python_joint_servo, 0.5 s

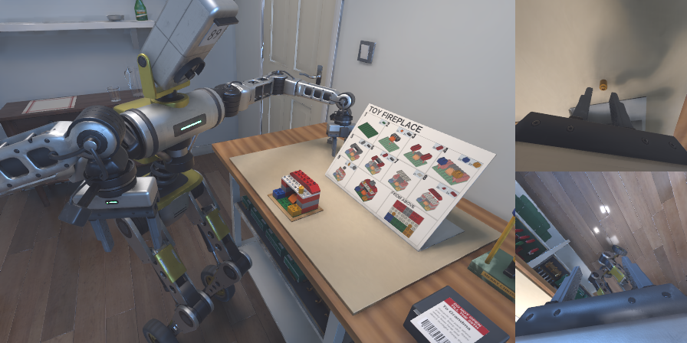R joints 149 80 -122 128 114 -106 98, 290 -320 223, 0 0 -100, -77 -64 0, 73. L joints 76 91 -82 88 -80 79 117, 370 525 60, 10 -15 -98, 85 53 0, 32. Torso joints 342. Base. Camera 673 -489 588, -49 70 -52, 82 57 1
right.servo_j([2.609, 1.405, -2.129, 2.231, 1.989, -1.843, 1.711])
right.gripper.move(0.073)
left.servo_j([1.327, 1.588, -1.430, 1.530, -1.401, 1.381, 2.047])
left.gripper.move(0.032)
torso.move(0.342)
base.move(0.000, 0.000, 0.000)

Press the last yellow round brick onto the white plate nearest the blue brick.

left.servo_j([1.284, 1.572, -1.459, 1.503, -1.397, 1.312, 2.023])
